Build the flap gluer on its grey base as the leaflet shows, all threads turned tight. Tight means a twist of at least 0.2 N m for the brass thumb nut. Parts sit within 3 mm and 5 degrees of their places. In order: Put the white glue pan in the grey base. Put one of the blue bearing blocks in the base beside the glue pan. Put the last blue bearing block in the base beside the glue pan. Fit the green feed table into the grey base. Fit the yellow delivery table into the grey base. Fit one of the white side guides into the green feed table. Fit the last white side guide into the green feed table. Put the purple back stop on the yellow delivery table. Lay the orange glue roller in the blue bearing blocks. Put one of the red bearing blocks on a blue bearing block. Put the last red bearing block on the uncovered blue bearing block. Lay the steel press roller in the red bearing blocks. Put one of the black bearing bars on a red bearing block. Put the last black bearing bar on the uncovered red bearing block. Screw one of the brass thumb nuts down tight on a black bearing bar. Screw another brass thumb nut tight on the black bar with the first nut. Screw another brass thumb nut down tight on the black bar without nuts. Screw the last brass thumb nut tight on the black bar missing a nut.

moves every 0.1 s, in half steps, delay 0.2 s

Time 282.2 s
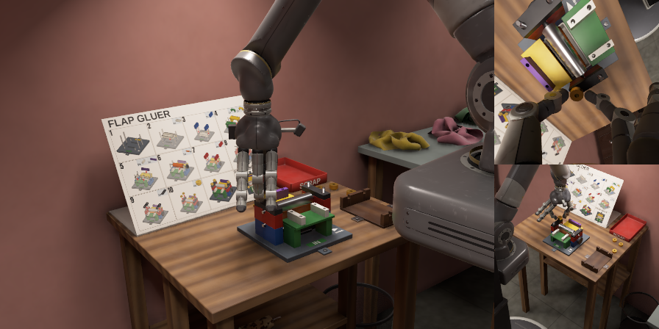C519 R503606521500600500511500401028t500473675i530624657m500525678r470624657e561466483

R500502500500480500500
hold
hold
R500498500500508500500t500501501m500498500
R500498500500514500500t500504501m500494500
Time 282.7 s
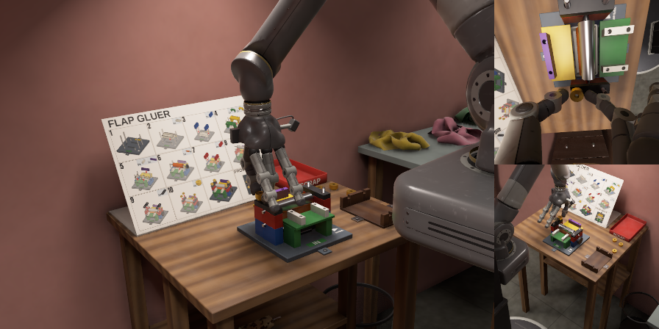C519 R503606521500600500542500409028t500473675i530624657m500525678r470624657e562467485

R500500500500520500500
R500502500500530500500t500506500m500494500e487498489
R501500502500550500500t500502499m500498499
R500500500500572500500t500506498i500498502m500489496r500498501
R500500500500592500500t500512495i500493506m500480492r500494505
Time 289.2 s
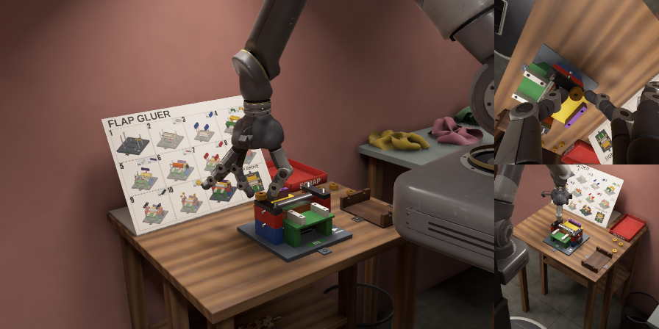C519 R503606521500600500402500518029t500472676i530621660m500525678r470618663e547464470

R500500500500390500500r500507493
R500500500499390498500r500503497
R501500502499390498500r500502498
R500500500500390500500r500503498
R500500500498390501500r500504496
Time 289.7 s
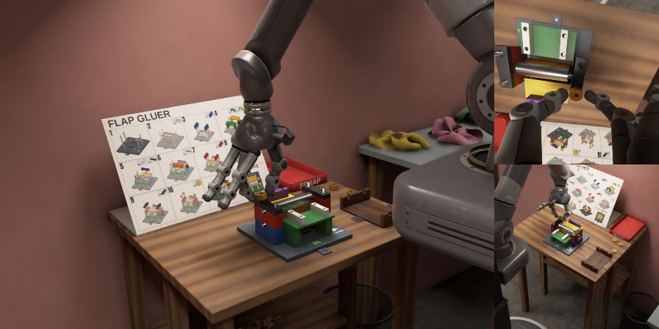C519 R503606521500600500437500422029t500472676i530625657m500525678r470622659e554464478

R500500500498392501500r500502498
R501500502500406500500
R500502500500426500500
R499502498500458500500
hold
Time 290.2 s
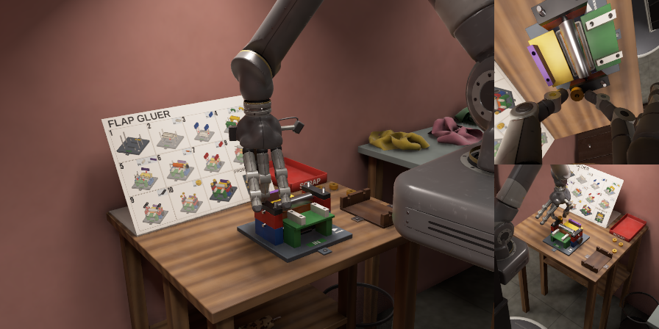C519 R503606521500600500530500405029t500472676i530625657m500525678r470625656e562466484

hold
R500500500500506500500t500505500m500495500
R500500500500512500500t500506500m500494500
R500500500500522500500m500494500
R500500500500532500500t500501500m500498499
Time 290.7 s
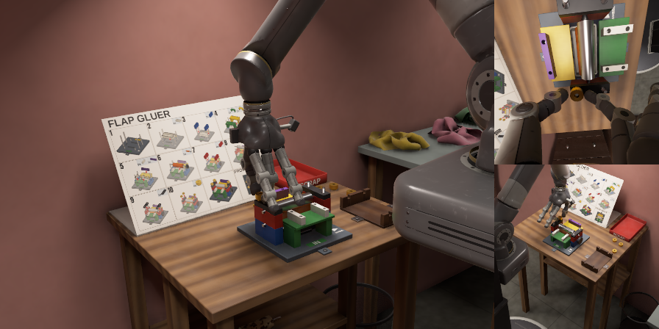C519 R503606521500600500539500408025t500474676i530625657m500523679r470625657e562467485

R500500500500550500500t500506498i500497503m500489496r500497502
R500500500500570500500t500512495i500493506m500481492r500493506
R501500502500592500500t500516493i500493506m500475489r500493506e474492473
R500500500500608500500t500515494i500492506m500477490r500492506
R500498500502612499500i500492506r500492506
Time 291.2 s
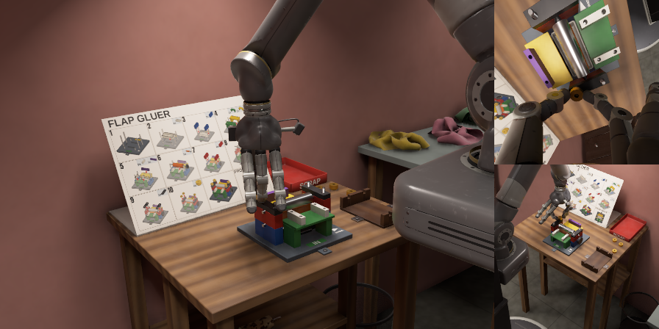C519 R503606521500600500491500400019t500478676i530621661m500520678r470621660e557465481

R501498502502612499500i500492506m500477491r500492506
R500498500500614500500i500492505r500492505
R500498500500614500500i500492505r500492505
R500498500500614500500i500492505r500492505
R500498500502614499500i500492505r500492505
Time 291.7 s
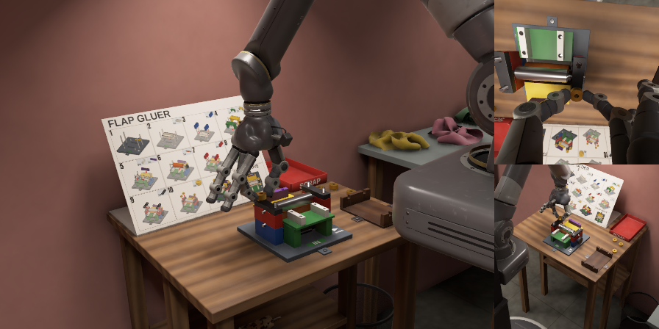C519 R503606521500600500407500463018t500478675i530608669m500520678r470608669e549464473

R500498500502612499500i500493504r500492504
R500498500500612500500e466504466
R500498500500614500500
R500498500500614500500i500498500r500497501
R500498500500612500500
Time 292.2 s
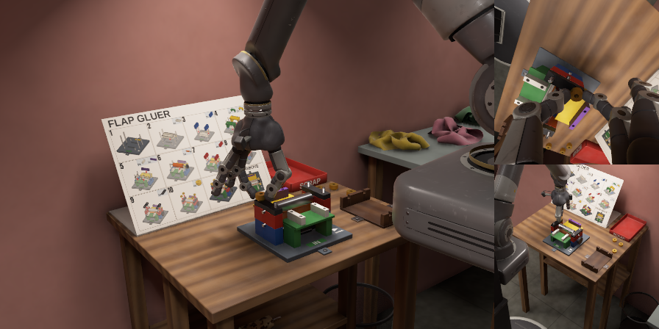C519 R503606521500600500425500566018t500478675i530599675m500519678r470597675e540465464

R500498500500612500500i500498501
R500498500500614500500i500498501
R500498500500614500500
R500498500500612500500
R500500500499612498500
